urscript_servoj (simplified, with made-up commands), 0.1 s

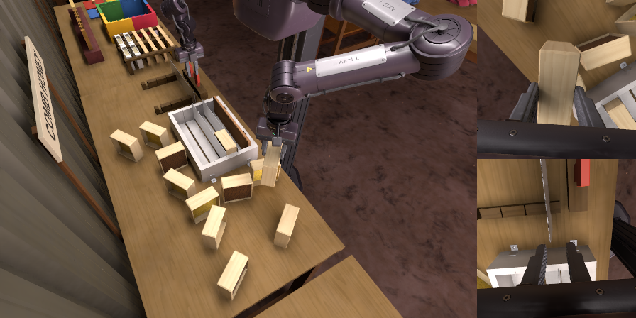R joints 75 81 -124 131 -50 -32 45, 227 -290 185, 0 0 -100, -99 11 0, 25. L joints 82 88 -112 133 -67 -20 -8, 273 318 250, 0 0 -100, 66 -75 0, 45. Torso joints 930. Base. Camera 683 703 908, -37 -51 -78, -82 58 1
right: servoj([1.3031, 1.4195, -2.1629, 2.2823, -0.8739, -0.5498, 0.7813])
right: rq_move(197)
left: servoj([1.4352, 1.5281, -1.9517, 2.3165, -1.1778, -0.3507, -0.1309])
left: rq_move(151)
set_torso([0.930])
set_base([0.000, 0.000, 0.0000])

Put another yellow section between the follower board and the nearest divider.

right: servoj([1.3163, 1.5791, -2.1354, 2.2332, -0.8681, -0.4659, 0.5906])
left: servoj([1.3989, 1.3379, -1.9379, 2.3712, -1.2090, -0.4072, 0.2288])
left: rq_move(173)
